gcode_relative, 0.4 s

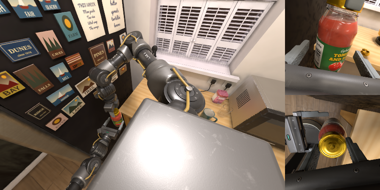R 418 -310 177, 1 0 -100, 39 -92 0, 58. L 413 -288 83, 19 -98 -12, -98 -19 0, 101. Camera 87 -72 730, 30 -61 -73, -90 -44 0

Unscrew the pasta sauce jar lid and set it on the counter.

T1 G91 G1 X-0.1 Y0.5 Z-0.1 A-0.2 B0.5 C0.0 S48.6
T2 G91 G1 X4.6 Y-22.6 Z-3.6 A-0.2 B0.0 C0.2 S58.0
